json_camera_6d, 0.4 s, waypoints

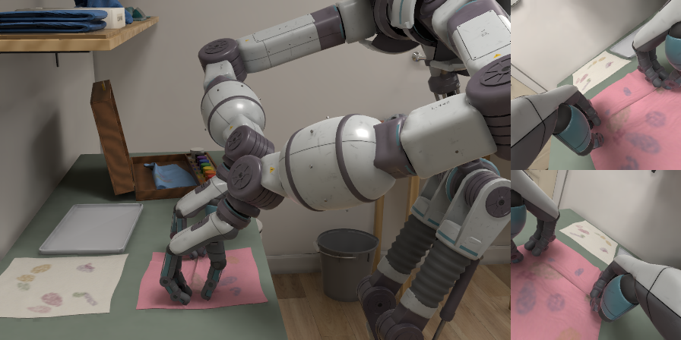R -125 177 1265, 0 96 29, -99 3 -12, 0, tips 23 53 149, 30 70 153, 6 72 152. L -111 230 1087, 1 96 29, 100 -1 2, 17, tips 22 -41 152, 30 -77 154, 6 -79 154. Base. Camera 553, 0 -96 -29
{"right": {"position": [-0.125, 0.177, 1.265], "rotation": [0.122, 0.286, -0.950, -0.993, 0.033, -0.117], "gripper": 0.000, "thumb": [0.023, 0.053, 0.149], "index": [0.030, 0.070, 0.153], "middle": [0.006, 0.072, 0.152]}, "left": {"position": [-0.111, 0.230, 1.087], "rotation": [-0.024, -0.287, 0.958, 1.000, -0.012, 0.022], "gripper": 0.017, "thumb": [0.022, -0.041, 0.152], "index": [0.030, -0.077, 0.154], "middle": [0.006, -0.079, 0.154]}, "base": [0.000, 0.000, 0.000]}

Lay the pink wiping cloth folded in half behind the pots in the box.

{"right": {"position": [-0.124, 0.175, 1.265], "rotation": [0.122, 0.288, -0.950, -0.992, 0.042, -0.115], "gripper": 0.020, "thumb": [0.021, 0.036, 0.154], "index": [0.030, 0.080, 0.155], "middle": [0.006, 0.079, 0.155]}, "left": {"position": [-0.110, 0.228, 1.086], "rotation": [-0.026, -0.285, 0.958, 1.000, -0.021, 0.020], "gripper": 0.000, "thumb": [0.022, -0.052, 0.150], "index": [0.030, -0.071, 0.152], "middle": [0.006, -0.076, 0.153]}, "base": [0.000, 0.000, 0.000]}
